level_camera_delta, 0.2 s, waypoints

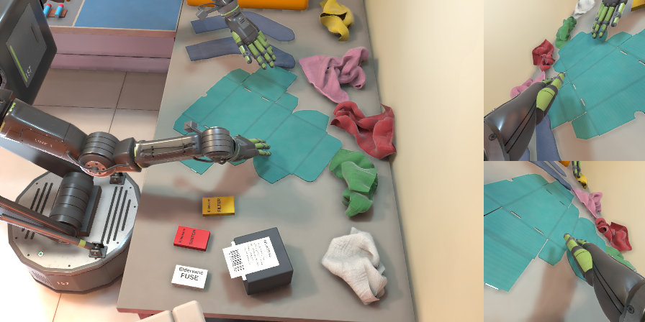R -9 1062 792, -3 100 -5, 62 6 78, 28, tips 56 104 75, 26 140 101, 4 153 102, -18 145 98, -39 120 89. L 4 993 1169, -4 100 3, -81 -5 58, 28, tips 56 -104 75, 26 -140 101, 5 -153 102, -17 -145 98, -39 -120 89. Base. Camera 1853, 0 79 61, 100 0 0

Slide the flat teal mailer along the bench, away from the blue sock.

R500510500500500500499i501503496m500500500r500500500l499502497 L524541506501513500499t500500500i500497496m500500500r500501501l499498497 B500500500
